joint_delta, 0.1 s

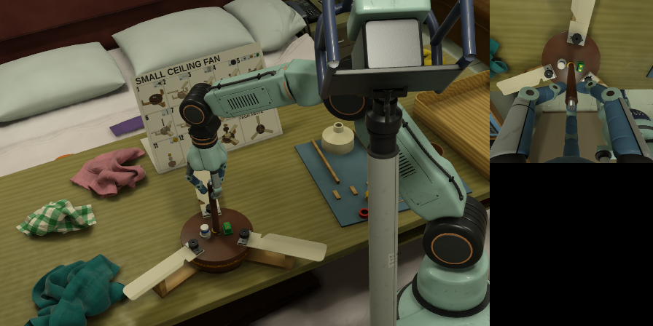R joints -44 27 80 -6 67 167, 396 378 223, 0 0 -100, -51 -86 1, 19, tips 0 -18 146, 15 9 147, -15 9 147. Torso joints 266. Base. Camera -707 728 1290, 70 -28 -65, -42 -91 -6

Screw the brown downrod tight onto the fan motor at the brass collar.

R499500500498500276504t500498500i503501500m498501500 B500500500
